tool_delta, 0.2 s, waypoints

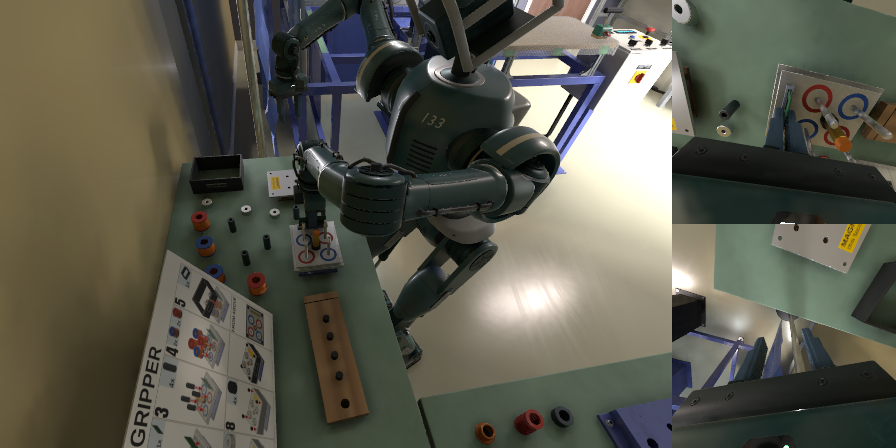R -121 571 995, 0 100 0, -75 0 -66, 50. L -32 648 611, -1 100 1, 16 2 -99, 4. Base. Camera 728, 3 73 68, 100 -4 0

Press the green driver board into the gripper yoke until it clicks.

R500500500500500500500 L500501511500499500496 B500500500
